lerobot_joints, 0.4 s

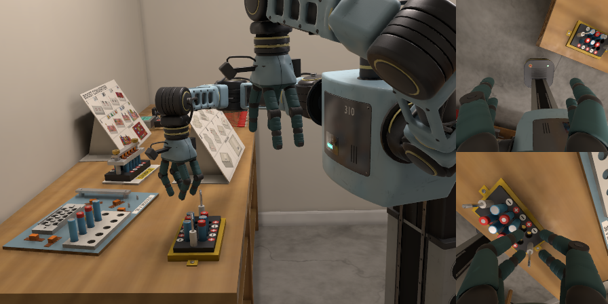R joints 83 60 -78 114 -90 97 -67, 432 -230 980, -1 1 -100, 53 -85 -1, 23, tips 19 -20 131, 19 19 131, -19 18 130, -19 -19 131. L joints 136 40 -92 116 -46 99 -11, 308 102 1187, 0 0 -100, 0 -100 0, 112, tips 19 66 131, 19 -66 131, -19 -66 131, -19 66 131. Torso joints 687. Base. Camera 586 878 1390, -23 -93 -28, -97 26 -5
{"right_j1.pos": 83.4, "right_j2.pos": 59.7, "right_j3.pos": -77.7, "right_j4.pos": 114.3, "right_j5.pos": -90.0, "right_j6.pos": 97.2, "right_j7.pos": -67.4, "right_grip.pos": 21, "right_thumb_x.pos": 18.6, "right_thumb_y.pos": -19.8, "right_thumb_z.pos": 131.3, "right_index_x.pos": 18.6, "right_index_y.pos": 19.5, "right_index_z.pos": 130.9, "right_middle_x.pos": -18.6, "right_middle_y.pos": 18.5, "right_middle_z.pos": 130.4, "right_ring_x.pos": -18.6, "right_ring_y.pos": -18.5, "right_ring_z.pos": 130.7, "left_j1.pos": 136.3, "left_j2.pos": 39.8, "left_j3.pos": -91.7, "left_j4.pos": 115.6, "left_j5.pos": -45.5, "left_j6.pos": 99.2, "left_j7.pos": -11.0, "left_grip.pos": 100, "left_thumb_x.pos": 18.6, "left_thumb_y.pos": 66.1, "left_thumb_z.pos": 131.0, "left_index_x.pos": 18.6, "left_index_y.pos": -66.1, "left_index_z.pos": 131.0, "left_middle_x.pos": -18.6, "left_middle_y.pos": -66.1, "left_middle_z.pos": 131.0, "left_ring_x.pos": -18.6, "left_ring_y.pos": 66.1, "left_ring_z.pos": 131.0, "t1.pos": 687.0, "forward.pos": 0.0, "left.pos": 0.0, "turn_left.pos": 0.0}

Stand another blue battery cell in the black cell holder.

{"right_j1.pos": 85.2, "right_j2.pos": 50.7, "right_j3.pos": -77.9, "right_j4.pos": 80.4, "right_j5.pos": -94.7, "right_j6.pos": 97.8, "right_j7.pos": -81.7, "right_grip.pos": 21, "right_thumb_x.pos": 18.6, "right_thumb_y.pos": -19.5, "right_thumb_z.pos": 131.3, "right_index_x.pos": 18.6, "right_index_y.pos": 19.8, "right_index_z.pos": 130.9, "right_middle_x.pos": -18.6, "right_middle_y.pos": 18.7, "right_middle_z.pos": 130.3, "right_ring_x.pos": -18.6, "right_ring_y.pos": -19.2, "right_ring_z.pos": 131.1, "left_j1.pos": 136.4, "left_j2.pos": 39.8, "left_j3.pos": -91.7, "left_j4.pos": 115.6, "left_j5.pos": -45.5, "left_j6.pos": 99.2, "left_j7.pos": -11.0, "left_grip.pos": 100, "left_thumb_x.pos": 18.6, "left_thumb_y.pos": 66.1, "left_thumb_z.pos": 131.0, "left_index_x.pos": 18.6, "left_index_y.pos": -66.1, "left_index_z.pos": 131.0, "left_middle_x.pos": -18.6, "left_middle_y.pos": -66.1, "left_middle_z.pos": 131.0, "left_ring_x.pos": -18.6, "left_ring_y.pos": 66.1, "left_ring_z.pos": 131.0, "t1.pos": 687.0, "forward.pos": -0.1, "left.pos": 0.0, "turn_left.pos": 0.0}
